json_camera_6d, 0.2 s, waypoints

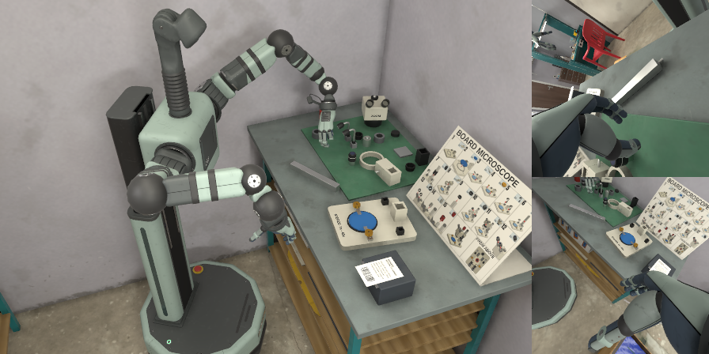R 8 155 1304, -42 59 68, 84 -3 55, 81, tips 13 -10 103, 18 89 104, 3 90 105, -11 90 102. L 232 -137 1896, 27 74 61, 33 -67 67, 37, tips 13 -15 104, 20 -64 105, 6 -64 105, -9 -34 55. Base. Camera 1209, -4 -77 -64
{"right": {"position": [0.008, 0.155, 1.304], "rotation": [-0.348, -0.804, 0.483, 0.836, -0.033, 0.548], "gripper": 0.081, "thumb": [0.013, -0.010, 0.103], "index": [0.018, 0.089, 0.104], "middle": [0.003, 0.090, 0.105], "ring": [-0.011, 0.090, 0.102]}, "left": {"position": [0.232, -0.137, 1.896], "rotation": [-0.906, -0.023, 0.422, 0.328, -0.668, 0.667], "gripper": 0.037, "thumb": [0.013, -0.015, 0.104], "index": [0.020, -0.064, 0.105], "middle": [0.006, -0.064, 0.105], "ring": [-0.009, -0.034, 0.055]}, "base": [0.000, 0.000, 0.000]}

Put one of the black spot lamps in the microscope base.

{"right": {"position": [0.009, 0.157, 1.303], "rotation": [-0.348, -0.806, 0.479, 0.836, -0.035, 0.548], "gripper": 0.081, "thumb": [0.013, -0.010, 0.103], "index": [0.018, 0.089, 0.104], "middle": [0.003, 0.089, 0.105], "ring": [-0.011, 0.090, 0.102]}, "left": {"position": [0.268, -0.198, 1.925], "rotation": [-0.921, 0.322, 0.221, -0.061, -0.677, 0.734], "gripper": 0.028, "thumb": [0.013, -0.023, 0.103], "index": [0.020, -0.061, 0.105], "middle": [0.006, -0.060, 0.104], "ring": [-0.009, -0.034, 0.056]}, "base": [0.000, 0.000, 0.000]}
